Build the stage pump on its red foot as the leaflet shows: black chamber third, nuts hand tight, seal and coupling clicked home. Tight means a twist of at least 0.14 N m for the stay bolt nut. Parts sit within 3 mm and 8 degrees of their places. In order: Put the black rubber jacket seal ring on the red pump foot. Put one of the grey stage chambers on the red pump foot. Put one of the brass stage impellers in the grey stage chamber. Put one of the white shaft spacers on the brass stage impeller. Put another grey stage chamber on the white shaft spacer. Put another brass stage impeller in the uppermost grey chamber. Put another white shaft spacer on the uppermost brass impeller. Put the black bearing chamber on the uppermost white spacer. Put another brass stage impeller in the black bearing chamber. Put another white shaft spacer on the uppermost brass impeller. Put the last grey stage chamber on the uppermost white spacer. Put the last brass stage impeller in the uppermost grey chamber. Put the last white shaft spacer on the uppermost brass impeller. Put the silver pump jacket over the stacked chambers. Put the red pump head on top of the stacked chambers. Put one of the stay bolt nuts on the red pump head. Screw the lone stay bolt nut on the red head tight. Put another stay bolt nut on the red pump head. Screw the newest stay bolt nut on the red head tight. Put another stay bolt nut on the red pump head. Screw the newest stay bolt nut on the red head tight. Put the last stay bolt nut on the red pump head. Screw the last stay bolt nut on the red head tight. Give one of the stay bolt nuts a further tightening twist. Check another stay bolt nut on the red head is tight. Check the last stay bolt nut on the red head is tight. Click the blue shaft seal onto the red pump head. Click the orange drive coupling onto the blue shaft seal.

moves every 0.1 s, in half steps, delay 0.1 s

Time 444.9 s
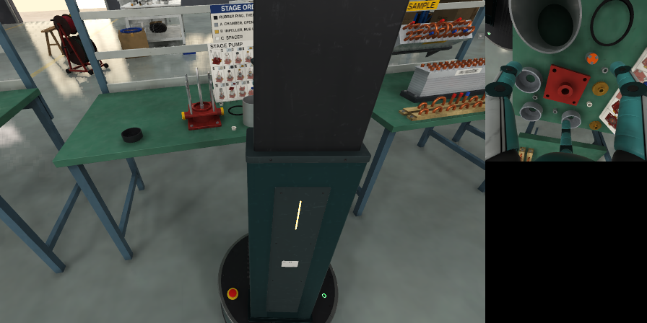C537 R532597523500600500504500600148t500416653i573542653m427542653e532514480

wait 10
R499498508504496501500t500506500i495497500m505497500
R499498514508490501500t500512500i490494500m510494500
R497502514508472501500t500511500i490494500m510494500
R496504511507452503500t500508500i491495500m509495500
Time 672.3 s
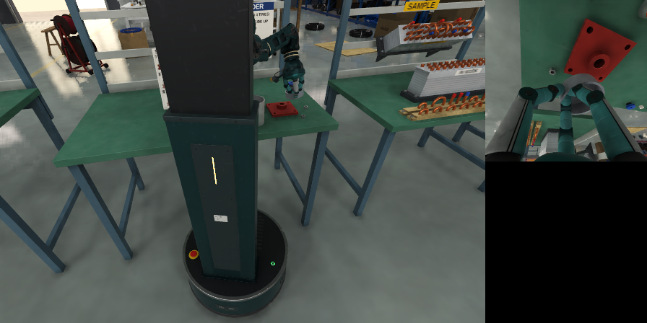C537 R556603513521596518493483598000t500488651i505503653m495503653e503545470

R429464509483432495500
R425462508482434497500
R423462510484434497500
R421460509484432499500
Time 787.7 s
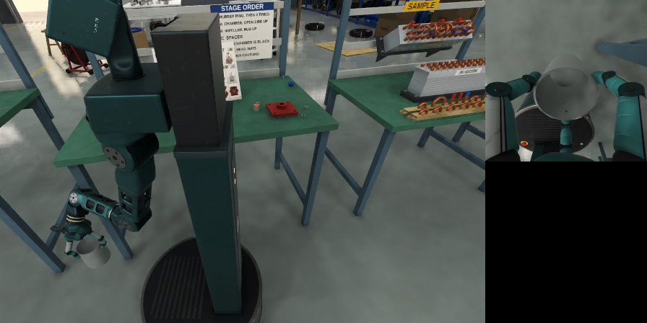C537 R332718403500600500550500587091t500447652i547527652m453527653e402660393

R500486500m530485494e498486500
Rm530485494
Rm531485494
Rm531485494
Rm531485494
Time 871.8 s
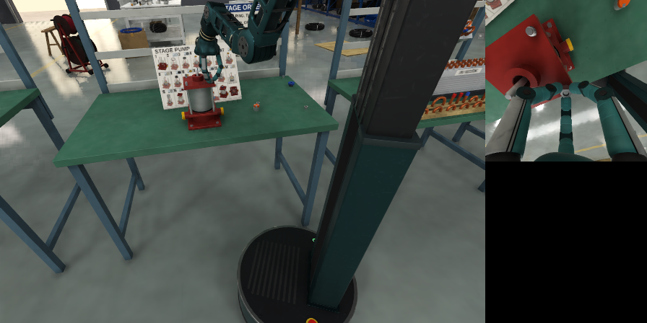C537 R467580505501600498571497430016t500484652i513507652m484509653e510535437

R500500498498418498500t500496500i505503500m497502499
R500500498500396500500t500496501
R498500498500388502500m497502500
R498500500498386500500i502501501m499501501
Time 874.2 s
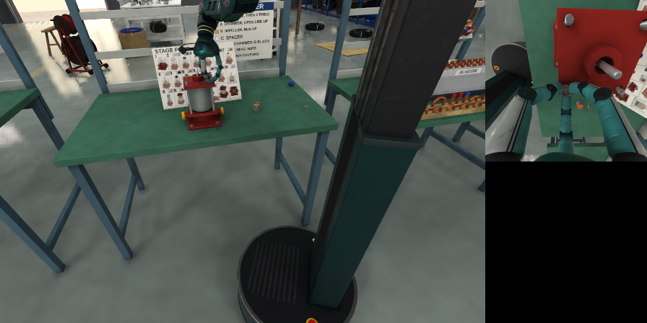C537 R466580504502600503529497596013t500485652i512507652m487507652e500508462

Ri489494494m512493493
R500498500500502500500
R500498500500506500500
R500498500500524500500
R500498500500546500500t500509496i488493493m513493493
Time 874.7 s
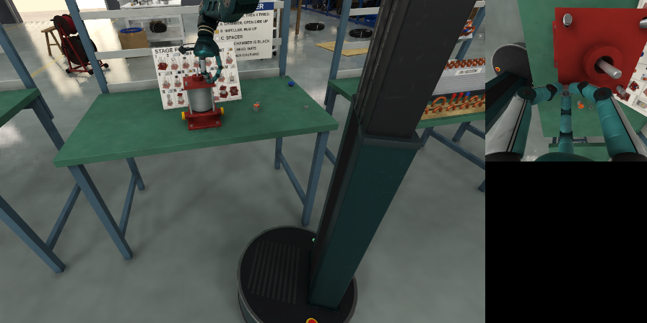C537 R466580504502600503532497595012t500485652i512507652m487507652e500508462

R500500500502576500500
R500500500502600500500m514492492
R502500500500612502500t500510495
R502500502500616502500
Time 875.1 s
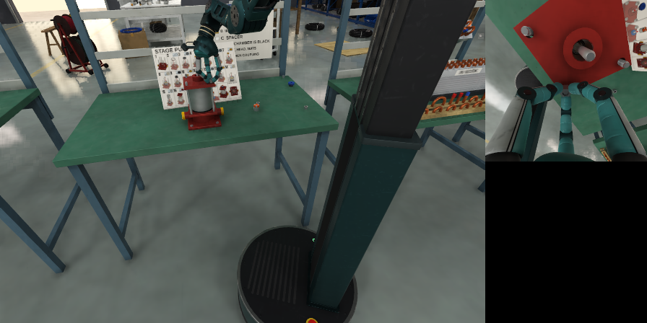C537 R466580504504600502580496560012t500485652i512507652m487507652e505519456

R502500502500616500500
R502500500500614500500
R502500500502614500500
R502500502502610500500
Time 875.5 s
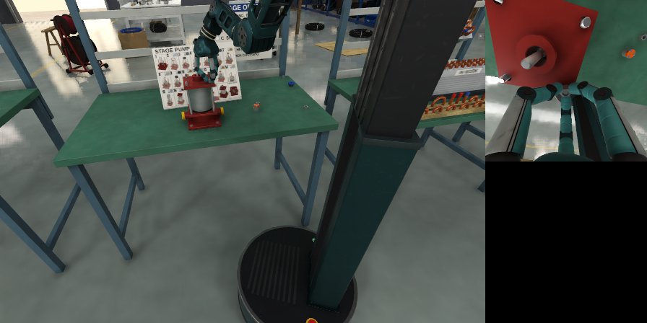C537 R467581504504600498598496481012t500485652i511507652m487507652e510531445

R502498502502592500500
R502498502502566502500
R501498504500536500500
R501498504500514500500
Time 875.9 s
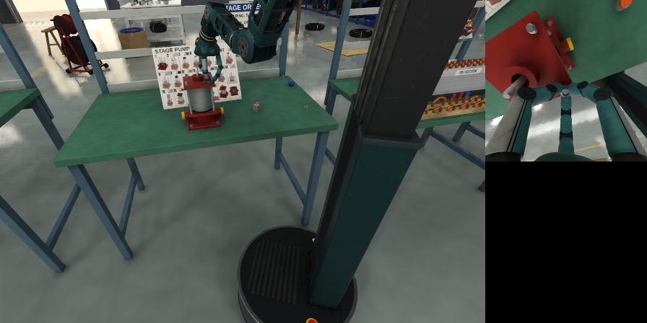C537 R467581504501600497570497429012t500485652i511507652m487507652e510535438

hold
hold
R500498502500494498500t500507497i491495495m511494494
R500498502500492498500t500502499i497498498m504498498
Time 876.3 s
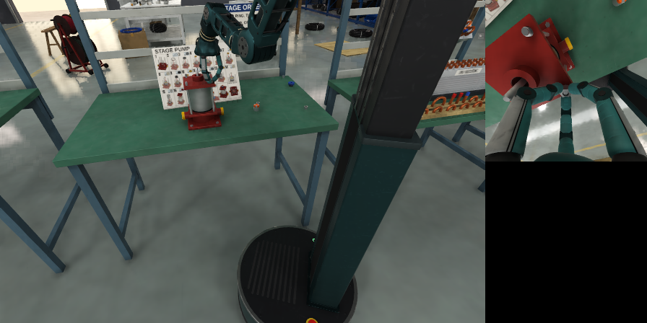C537 R467581504501600497568497427012t500485652i511507652m487507652e510535437

R500498502500492500500t500499500i501500500m499500500
R498498502500486500500t500499500
R498500500498454500500t500498500i501501500m499500500
R498500498498418500500t500497500i502501500m499500499
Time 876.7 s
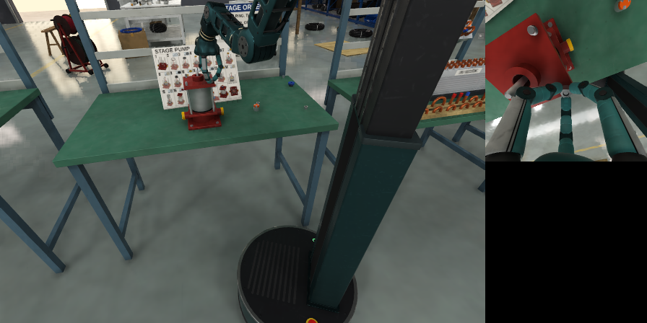C537 R466580505502600498575497434016t500484652i513508652m485509653e510535438

R500500498500396500500t500495500i505503500m496502499
R500502500500388500500i506503500m496503499
R500500500498384500500m497502500
R498498500498384500500t500499500i502501500
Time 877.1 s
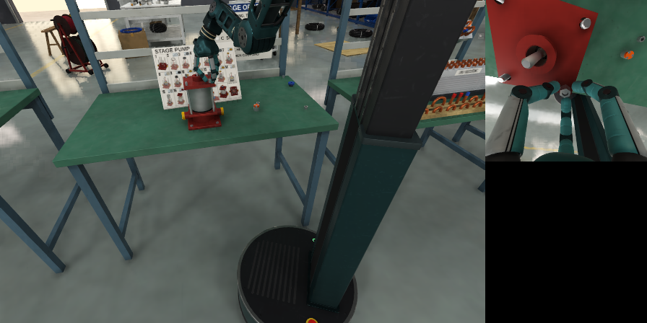C537 R467580505504600500600496503026t500479652i518510652m481511652e510531444

R498500500500386500500
R498500500500386500500
R498500498498386500500
R498498498498392500500
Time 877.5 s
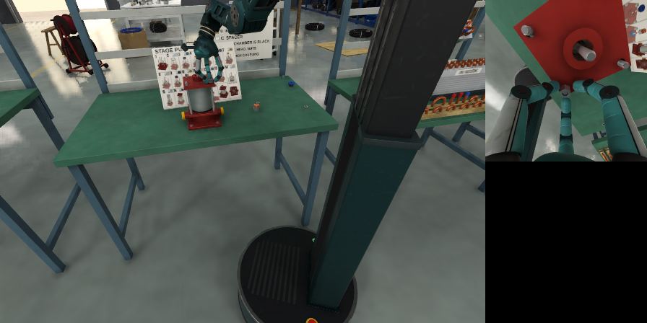C537 R466581505503600503565495576027t500479652i519511652m481511652e505519455

R498498498498432500500
R500498498498474500500
hold
hold
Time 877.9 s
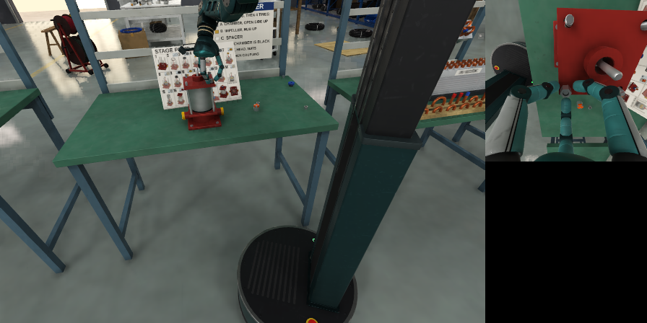C537 R466580504502600503529497596027t500479652i519511652m481511652e500508462

hold
hold
R498500500t500504500i496498500m504498500
hold
Rt500504500i496498500m504498500
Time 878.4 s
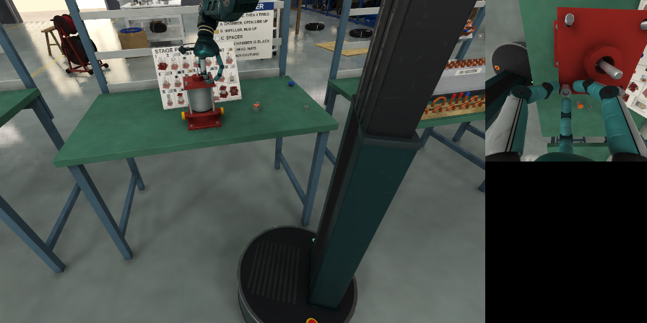C537 R466580504502600503529497596026t500480652i518511652m481511652e500507462

R500500500t500504500i496498500m504498500
Rt500504500i496498500m504498500
Rt500504500i496498500m504497500
Rt500499500i496498500m500500499
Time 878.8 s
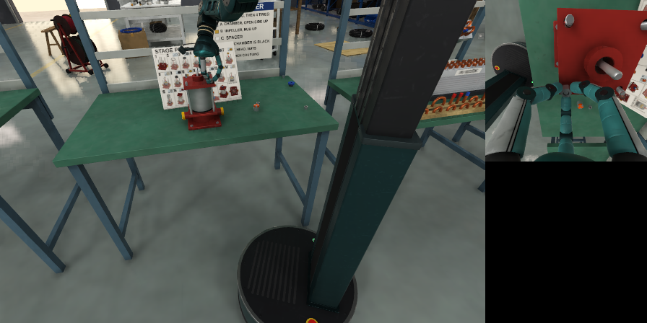C537 R466580504502600503529497596015t500485652i514508652m486508653e499507462

Rt500503498i496498497m505497497
Rt500508496i491495494m511494494
hold
Ri492495496
R500500500502502500500m509494495
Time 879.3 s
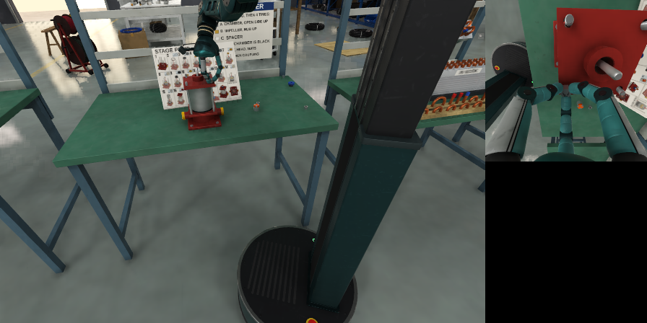C537 R466580504502600503529497596013t500485652i512507652m487508652e499507462

R500500500500514500500
R500500500500534500500
R500500502500562500500
R500500502500590500500
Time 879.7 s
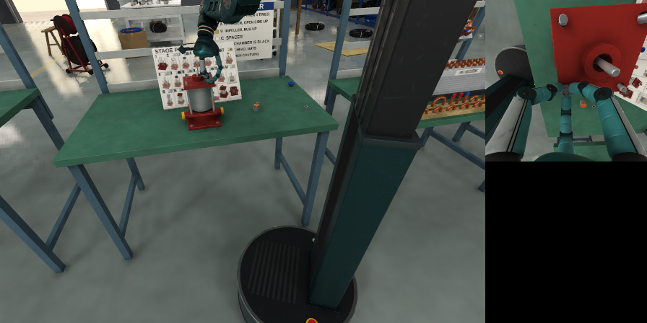C537 R466580504503600503540496592013t500485652i512507652m487508652e501510461

R500500502502608502500t500508497i491494495m510493495
R502500500502614502500t500509496i490494494m512492494
R502500500500614500500t500510495i489493493m513492492
R502500500500614500500m513492492
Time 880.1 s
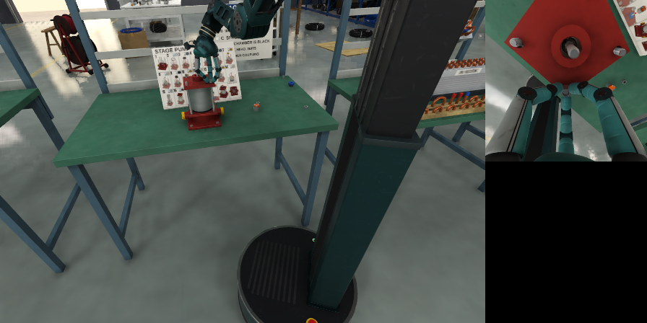C537 R466580504504600501591496542012t500485652i512507652m487508652e508524452

R500500500500616500500m513492493
R502500500502614500500m513492493
R500500500502602500500
R500498500502580502500
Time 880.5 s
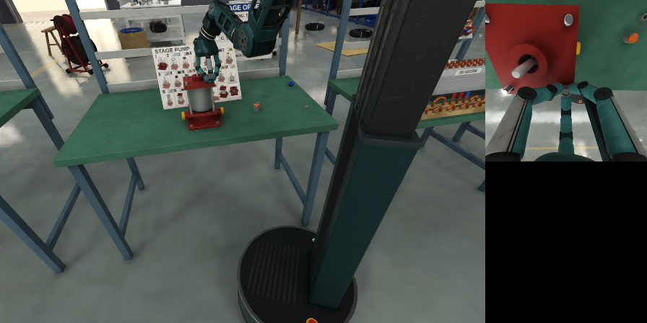C537 R466581505503600498592496460012t500486652i512507652m487508652e510533441

R500498502500550502500
R500498502500522500500t500508496i491494495m511492494
Rt500507497i493495496m509493495
Rt500508496i491494495m510493494
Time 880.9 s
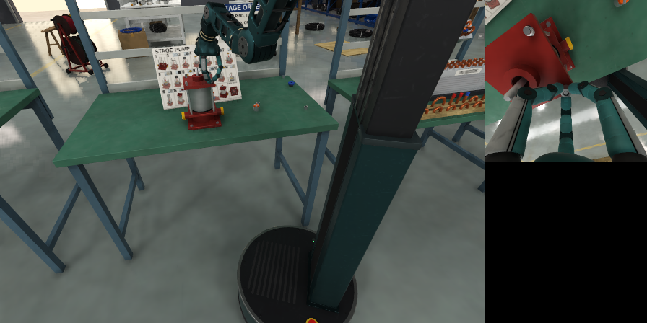C537 R467580505501600497569497427012t500486652i512507652m487508652e510535437

Rt500509496i490494494m512492493
Rt500505498i495497497m506496497
R500500500500496500500t500499500i500500501m500500501
R500500500500492500500i501500500m499500500
R500500500500492500500t500498500i501501500m499501500
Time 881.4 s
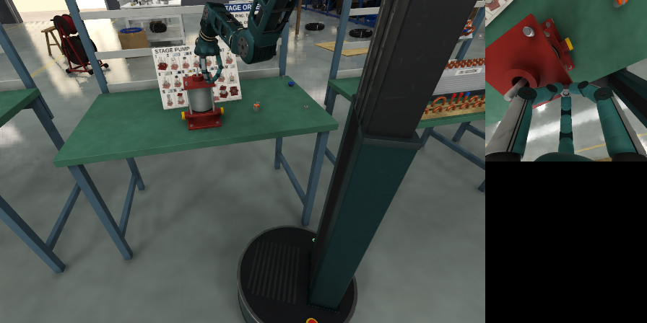C537 R466580505501600497569497428014t500485652i513507652m486508653e510535437

R500500500498472498500t500498500i502501499m498501499
R500502500498436498500t500497499i502501499m498501499
R500500500500406500500t500495500i505503500m496502500
R500500500500392502500m497502500
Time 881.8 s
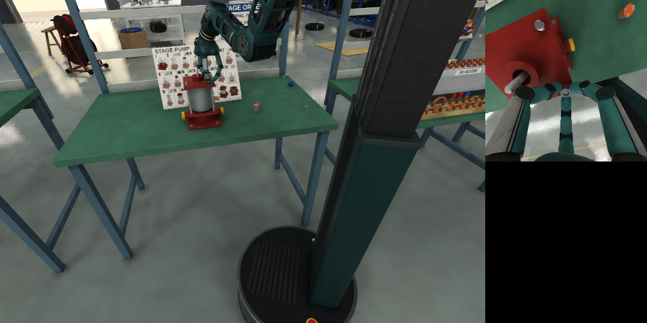C537 R467580505503600498584496446019t500482652i514508652m484509652e510534439

R498500500500386500500
R498500500500384500500
R498498500498386500500
R498498500498386500500
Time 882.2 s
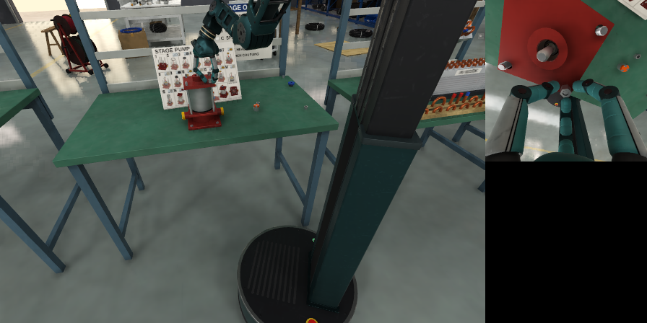C537 R466581504504600501597496524027t500479652i519511652m481511652e509527449

R498500500500384500500
R500500500500386500500
R498498498498410500500
R498496498498454500500
